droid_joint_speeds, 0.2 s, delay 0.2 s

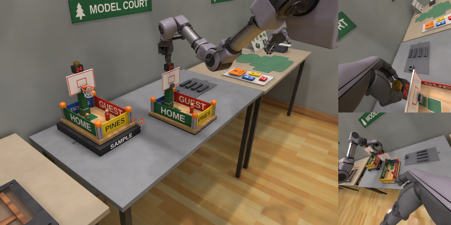R joints 1 50 128 97 -82 44, 349 -212 410, -57 67 -48, 82 38 -43, 96, tips 15 -12 123, 26 105 124, 5 106 125, -16 106 122, -40 102 103. L joints 37 3 76 19 -80 -25, 661 249 314, 0 0 -100, -90 44 0, 33, tips 15 -23 124, 23 -71 125, 5 -70 125, -12 -41 60, -27 -39 54. Torso joints 662. Base. Camera -505 947 753, 75 -45 -49, -51 -86 1

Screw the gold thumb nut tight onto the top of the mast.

[0.00, -0.01, 0.00, 0.00, 0.00, 0.00, 0.00, 0.000, 0.000, 0.000, 0.000, 0.000, 0.000, 0.000, 0.000, 0.000, 0.000, 0.000, 0.000, 0.000, 0.000, 0.000, 0.02, -0.40, -0.30, -1.53, 0.07, 1.82, 0.65, 0.000, 0.000, 0.000, 0.000, 0.000, 0.000, 0.000, 0.000, 0.000, 0.001, 0.003, 0.011, 0.000, 0.000, 0.000, 0.000, 0.000, 0.000, 0.00]
